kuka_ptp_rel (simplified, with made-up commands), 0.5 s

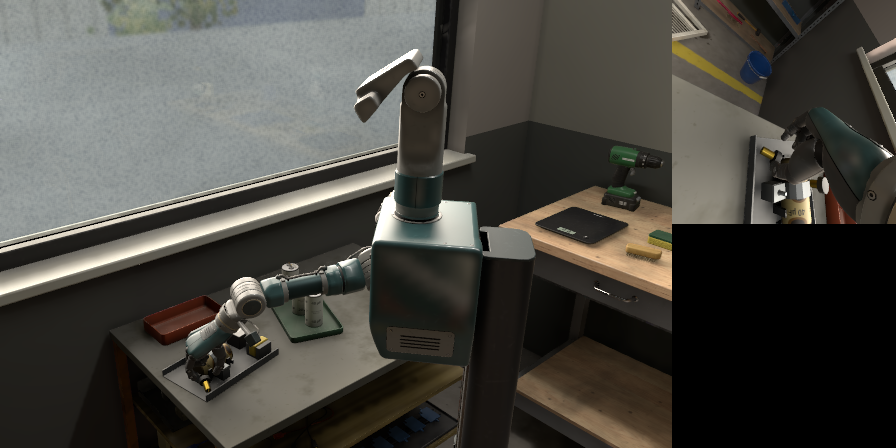R joints 13 46 -31 100 35 -50 -4, 522 -232 874, 12 -19 -97, 84 54 -1, 22, tips 15 21 125, 15 73 126, 6 44 74, -10 40 66, -21 39 60. Torso joints 833. Base. Camera 31 973 1800, 14 -91 -39, -99 -16 1

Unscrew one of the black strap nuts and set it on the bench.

PTP_REL {A1 -0.08, A2 -0.27, A3 -0.56, A4 -0.59, A5 -0.93, A6 0.88, A7 -0.83}
GRIP(9.7)
SET_thumb({thumb_x 1.0, thumb_y 7.1, thumb_z -1.4})
SET_index({index_x 1.1, index_y -7.7, index_z -1.4})
SET_middle({middle_x -0.2, middle_y -0.1, middle_z -2.5})
SET_ring({ring_x 0.3, ring_y -0.2, ring_z -3.0})
SET_little({little_x -0.5, little_y 0.2, little_z -2.5})
